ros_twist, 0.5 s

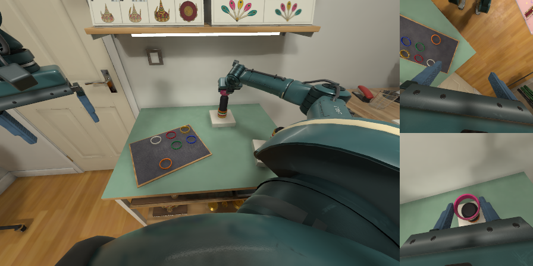R 568 -609 1018, 61 -44 -66, -59 -81 -1, 58. L 478 49 1150, 0 0 -100, 0 100 0, 110. Base. Head -38 43. Camera 94 -51 1352, 57 -45 -68, -62 -79 0

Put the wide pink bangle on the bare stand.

right_twist: {linear: {x: 0.000, y: -0.002, z: -0.083}, angular: {x: 0.00, y: 0.00, z: 0.00}}
right_gripper: {position: 0.054}
left_twist: {linear: {x: 0.000, y: 0.000, z: 0.000}, angular: {x: 0.00, y: 0.00, z: 0.00}}
left_gripper: {position: 0.110}
cmd_vel: {linear: {x: 0.000, y: 0.000}, angular: {z: 0.000}}
head: {pan: 0.00, tilt: 0.00}
